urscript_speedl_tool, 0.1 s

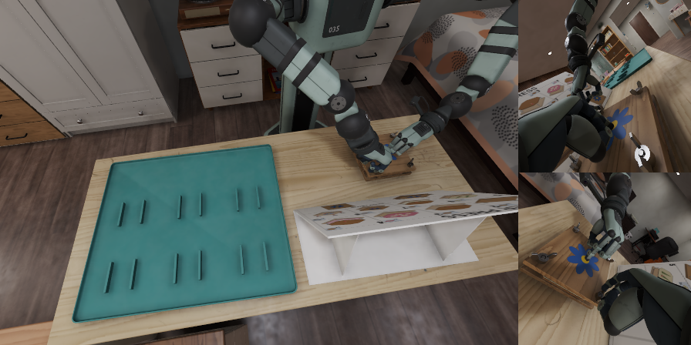R 288 565 357, 0 100 0, 99 0 -13, 8, tips 17 37 67, 15 69 104, 3 46 106, -8 34 55. L 364 579 417, -45 88 -14, 70 44 56, 0, tips 18 -37 68, 14 -44 106, 5 -37 63, -9 -34 56. Base. Camera 619, -3 85 52, 100 4 0

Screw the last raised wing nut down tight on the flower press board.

speedl(in_tool([0.017, 0.006, 0.001, 0.08, 0.03, 1.31]), a=5) # right
rq_move(224) # right
set_thumb([0.000, 0.000, 0.000]) # right
set_index([0.022, -0.002, 0.005]) # right
set_middle([0.000, 0.000, 0.000]) # right
set_ring([0.000, 0.000, 0.000]) # right
speedl(in_tool([0.000, -0.003, 0.002, 0.00, 0.00, 0.00]), a=5) # left
rq_move(255) # left
set_thumb([0.000, 0.000, 0.000]) # left
set_index([0.000, 0.000, 0.000]) # left
set_middle([0.000, 0.000, 0.000]) # left
set_ring([0.000, 0.000, 0.000]) # left
set_base([0.000, 0.000, 0.00])
